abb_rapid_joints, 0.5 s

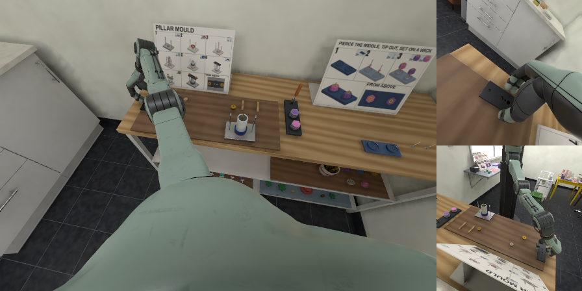R joints -12 70 28 25 -83 -60, 810 246 39, -4 -13 -99, 31 94 -13, 54, tips 16 10 149, 31 83 149, 9 83 149, -13 52 68. Torso joints 485. Camera 97 -13 629, 51 -10 -86, -19 -98 0
MoveAbsJ [-12.0,69.7,27.9,25.4,-82.8,-59.8], vmax, fine, tool0;
g_MoveTo 53.7;
Set_thumb [16.5,10.4,148.6];
Set_index [30.6,83.5,149.1];
Set_middle [8.7,83.1,149.1];
Set_ring [-13.5,51.9,67.6];
Set_torso [484.6];

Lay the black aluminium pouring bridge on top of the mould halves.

MoveAbsJ [-11.9,69.5,26.6,25.5,-81.5,-60.5], vmax, fine, tool0;
g_MoveTo 53.8;
Set_thumb [16.6,10.5,148.7];
Set_index [30.6,83.6,149.0];
Set_middle [9.4,83.3,149.5];
Set_ring [-13.5,52.0,67.7];
